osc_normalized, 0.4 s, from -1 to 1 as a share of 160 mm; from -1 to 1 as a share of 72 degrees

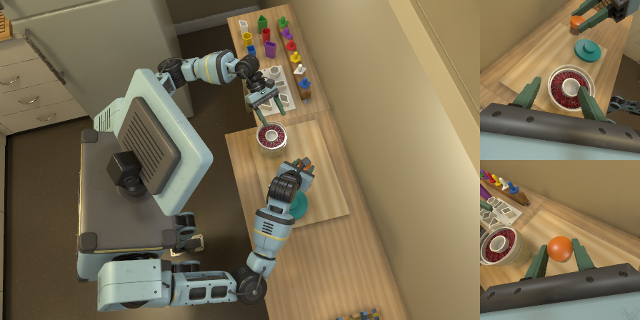R 612 95 157, 48 59 -65, 78 -63 1, 43. L 540 297 163, 33 -68 -65, -90 -44 0, 68. Base. Camera 418 -425 1456, -2 41 -91, 99 -14 -8

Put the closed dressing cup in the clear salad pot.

[-0.284, 0.464, 0.070, -0.001, 0.001, 0.121, 0.40, 0.123, 0.103, 0.015, -0.004, 0.001, -0.189, -0.24, 0.000, 0.000, 0.000]
